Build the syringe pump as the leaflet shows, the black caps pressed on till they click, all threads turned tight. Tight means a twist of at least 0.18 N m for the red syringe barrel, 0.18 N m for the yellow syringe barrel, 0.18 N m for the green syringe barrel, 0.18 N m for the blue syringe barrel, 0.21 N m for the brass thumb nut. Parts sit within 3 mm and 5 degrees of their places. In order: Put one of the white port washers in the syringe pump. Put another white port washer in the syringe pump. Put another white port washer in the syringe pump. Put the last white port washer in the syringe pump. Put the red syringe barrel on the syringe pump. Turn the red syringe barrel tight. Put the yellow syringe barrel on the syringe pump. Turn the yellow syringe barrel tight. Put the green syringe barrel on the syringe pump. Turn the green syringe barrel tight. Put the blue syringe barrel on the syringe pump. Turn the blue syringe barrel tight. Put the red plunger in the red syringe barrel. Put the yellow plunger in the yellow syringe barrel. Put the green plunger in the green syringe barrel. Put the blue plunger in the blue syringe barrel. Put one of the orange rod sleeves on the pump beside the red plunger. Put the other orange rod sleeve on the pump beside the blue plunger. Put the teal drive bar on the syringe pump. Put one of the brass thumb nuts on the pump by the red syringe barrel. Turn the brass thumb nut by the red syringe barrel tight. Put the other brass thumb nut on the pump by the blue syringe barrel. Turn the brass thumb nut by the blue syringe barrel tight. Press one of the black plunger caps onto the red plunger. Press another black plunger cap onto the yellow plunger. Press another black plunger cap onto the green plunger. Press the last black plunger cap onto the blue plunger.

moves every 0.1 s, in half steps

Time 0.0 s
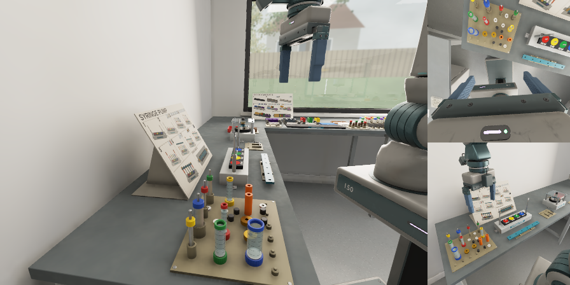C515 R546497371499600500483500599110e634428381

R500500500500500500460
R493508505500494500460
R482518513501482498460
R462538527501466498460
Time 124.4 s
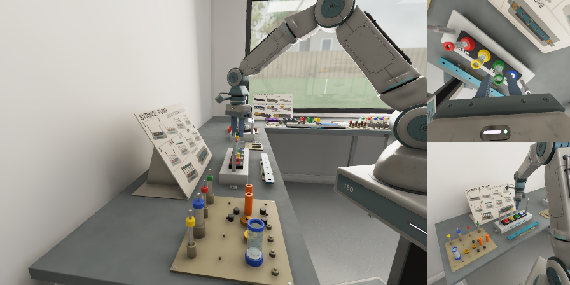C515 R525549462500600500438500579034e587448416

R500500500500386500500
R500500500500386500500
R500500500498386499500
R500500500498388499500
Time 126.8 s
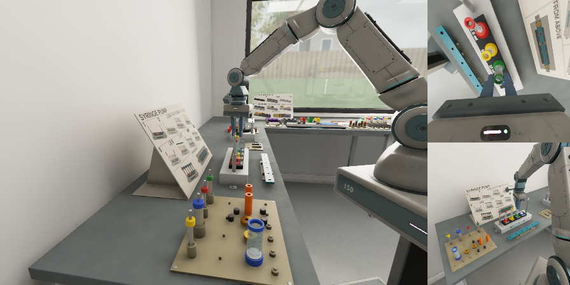C515 R525550462500600500418500558021e589448419

R500500500501616498500
R500500500501616498500
R500500500501614498500
R500500500501614498500
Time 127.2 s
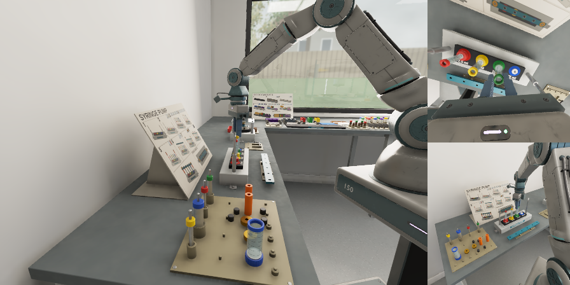C515 R525550462500600500485500599021e585448414

R500500500501616498500
R500500500500616500500
R500500500500616500500
R500500500503616499500
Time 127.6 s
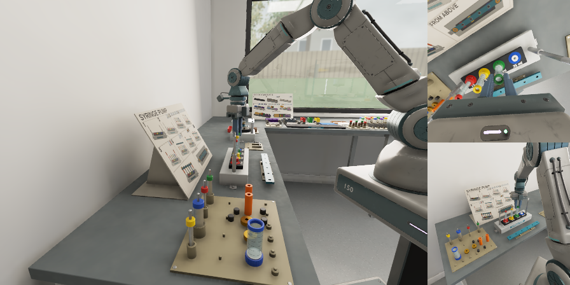C515 R525550462500600500562501578021e581449409

R500500500501616498500
R502500501501614498500
R502500501501614498500
R502500501501616498500
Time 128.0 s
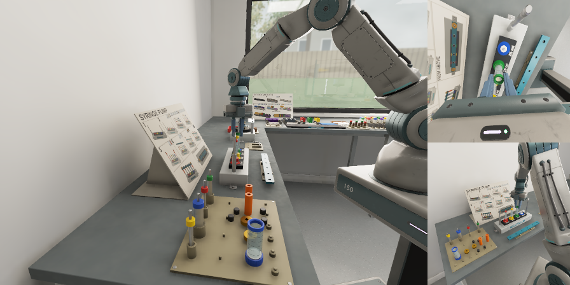C515 R525550462499600499600501509021e577450404

R502500501501616498500e471512469
R502500501502616496500
R502500501502614496500
R502500501501614498500
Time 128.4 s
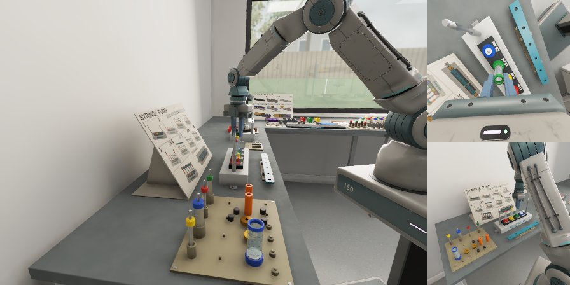C515 R525550462500600500575500434021e572453398

R502500501501616498500
R502500501501616498500
R502500501501616498500
R502500501501616498500
